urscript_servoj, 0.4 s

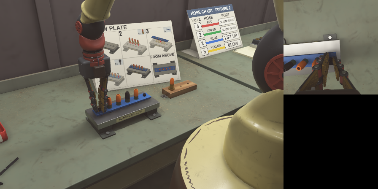R joints 11 10 60 72 0 37 -168, 575 -111 947, 0 0 -100, 39 92 0, 16. Torso joints 337. Base. Camera 34 384 1392, 51 -71 -49, -81 -58 0
servoj([0.2007, 0.1681, 1.0503, 1.2600, -0.0055, 0.6544, -2.9328])
rq_move(224)
set_torso([0.337])
set_base([0.000, 0.000, 0.0000])

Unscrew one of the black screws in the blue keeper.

servoj([0.1989, 0.1591, 1.0455, 1.2667, -0.0090, 0.6619, -2.7987])
rq_move(218)
set_base([0.000, 0.000, -0.0001])
